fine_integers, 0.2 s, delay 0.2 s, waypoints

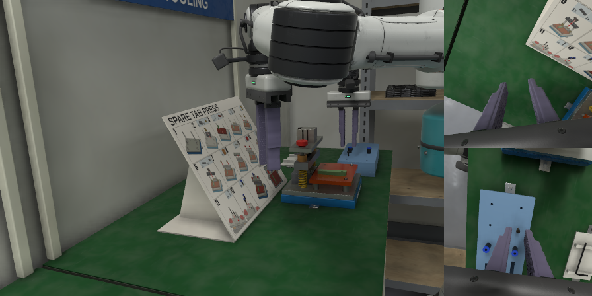R 408 -291 90, 0 0 -100, 98 21 0, 24. L 360 300 178, 0 0 -100, 75 -67 0, 39. Base. Camera -11 934 370, 59 -78 -22, -80 -60 -6
40824,-29079,8955,-19680,-24440,27,2370,36000,29977,17757,28656,12841,-27,3882,0,0,0

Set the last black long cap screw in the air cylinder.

40742,-29096,6855,-19741,-24358,27,2370,36026,29926,17753,28648,12869,-39,3882,-5,26,7
